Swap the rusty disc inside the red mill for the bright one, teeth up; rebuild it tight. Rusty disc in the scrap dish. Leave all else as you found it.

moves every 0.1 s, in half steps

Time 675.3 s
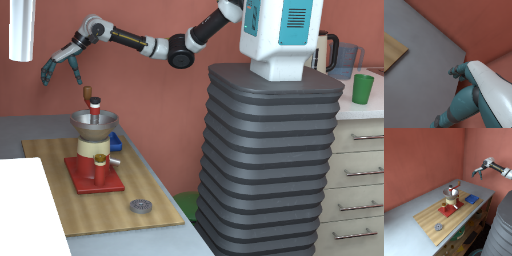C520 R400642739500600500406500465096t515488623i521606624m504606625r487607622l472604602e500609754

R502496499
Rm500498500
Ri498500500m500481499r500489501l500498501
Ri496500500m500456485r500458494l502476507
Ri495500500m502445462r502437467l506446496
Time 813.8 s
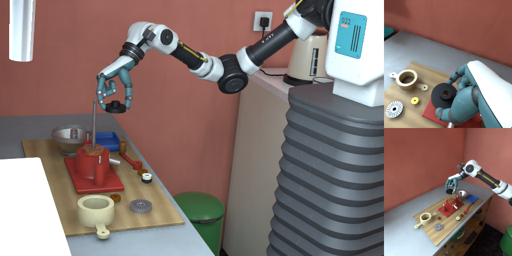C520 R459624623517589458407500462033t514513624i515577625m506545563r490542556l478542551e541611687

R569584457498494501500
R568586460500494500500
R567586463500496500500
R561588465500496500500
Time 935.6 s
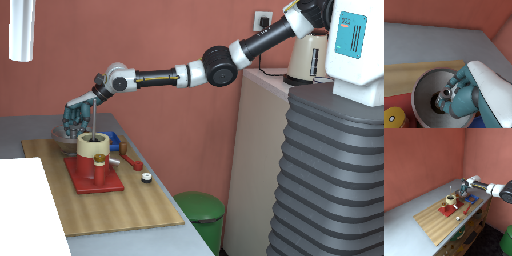C520 R422662672491594466403500525008t515530624i515562625m506544573r490540565l479539559e530602679

Rt502516495i503485495
Rt502517495m500500497r500500497l501500497
Rt502515495m500500497r500500497l501501498
Ri502485495m500500497l501501498
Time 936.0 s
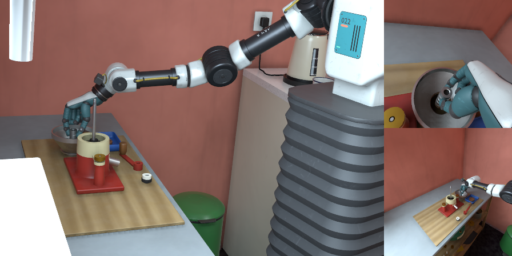C520 R422662672491594466403500525007t515531624i516562625m507544570r490540561l479540555e530602679

Rm500500497r500500497l500500498
hold
Rt502515496m500500497r500501497l500500498
hold
Rm500500497r500501498l500501498
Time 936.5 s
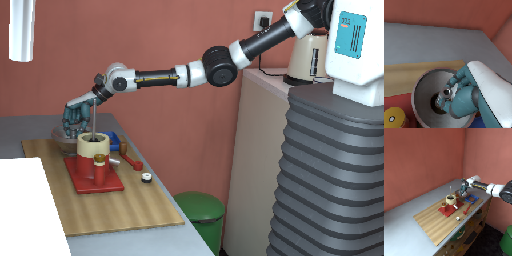C520 R422662672491594466403500525007t515531624i516562625m507544566r490541558l479540553e530602679

hold
Rt503515495m500501498r499501498l500501499
hold
hold
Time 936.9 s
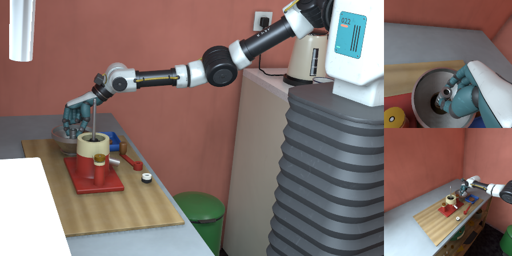C520 R422662672491594466403500525007t516531624i516562625m507545563r490542556l478541551e530602679

R506478498
R507460497
R510432489500498500500
R517410478500494500500
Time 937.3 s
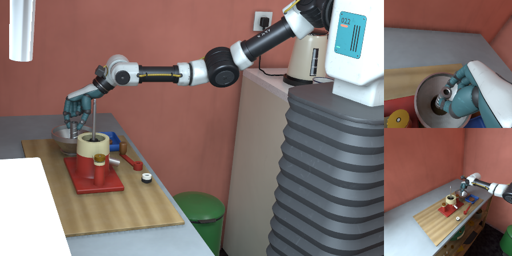C520 R423654671491594466403499525007t516531624i516562625m507545563r490542556l478541551e532604683

R522394465500492500500
R527394456500490500500
R528394449500488500500
R529396446499488498500
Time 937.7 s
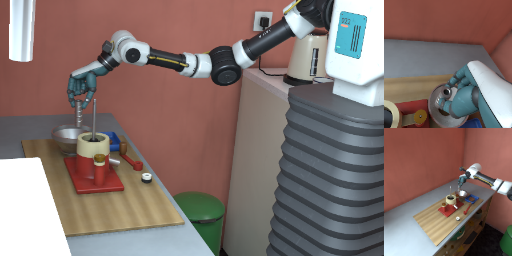C520 R427634662493594466402499518007t516531624i516562625m507545563r490542556l478541551e534604689

R529394446499488498500
R529396446499488498500
R530398444500486500500
R533400440500486500500
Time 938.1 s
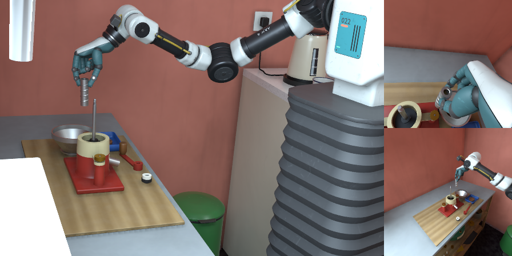C520 R433614651496594466400499510007t516531624i516562625m507545563r490542556l478541551e532601688

R535408435500486500500
R537420430500488500500
R539444429500490500500
R535474435499490498500
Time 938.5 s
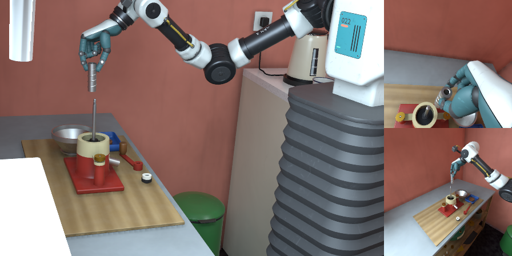C520 R440601638499594466400499502007t516531624i516562625m507545563r490542556l478541551e528601679

R526500454
R516510476
R508508492
R504502498
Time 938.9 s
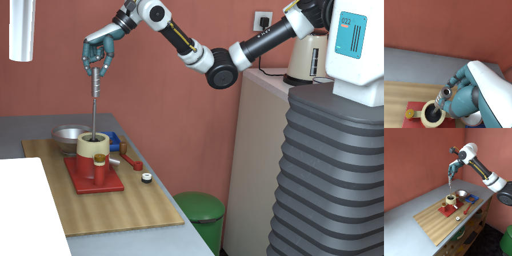C520 R443603633500594465400500500007t516531624i516562625m507545563r490542556l478541551e530603674

hold
R504496498
hold
hold
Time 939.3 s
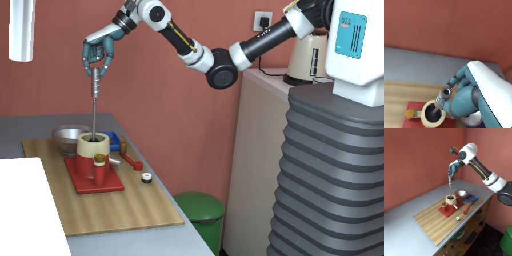C520 R443603633500594465400500500007t516531624i516562625m507545563r490542556l478541551e530603674

hold
R502496499
hold
hold
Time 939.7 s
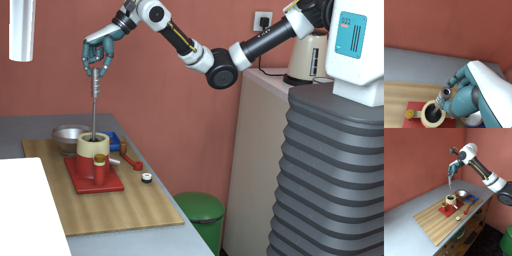C520 R443603633500594465400500500007t516531624i516562625m507545563r490542556l478541551e530603674

hold
R504498500501498502500
R505502502
R506512504
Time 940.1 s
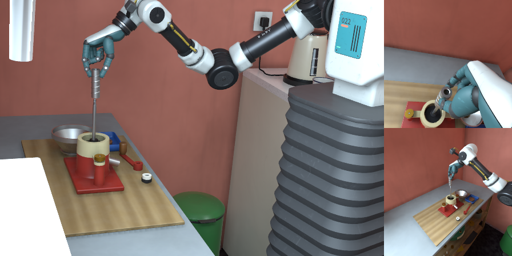C520 R443604633500594466400500499007t516531624i516562625m507545563r490542556l478541551e530603675

R503518503
R503522501
R502526499
R504538498
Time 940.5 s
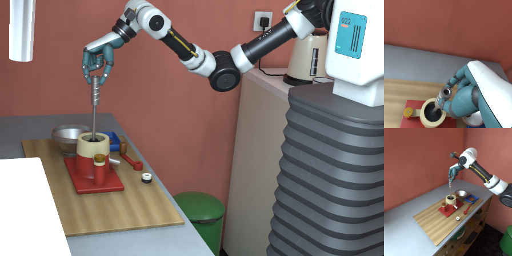C520 R443610634500594466400500499007t516531624i516562625m507545563r490542556l478541551e532605676

R504550498
R504566498
R504574500
R504576500
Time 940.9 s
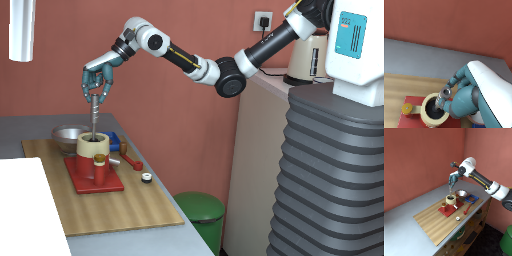C520 R443624634500594466400500499007t516531624i516562625m507545563r490542556l478541551e536610677

R502570499
R502552499
R504532498
R504514498
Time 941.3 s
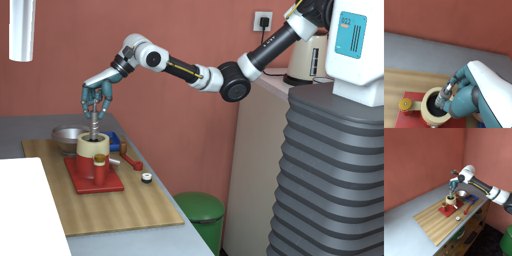C520 R443634634500594466400499499007t516531624i516562625m507545563r490542556l478541551e540613677

R504506500
hold
hold
hold
R502496499t501508498i500492498
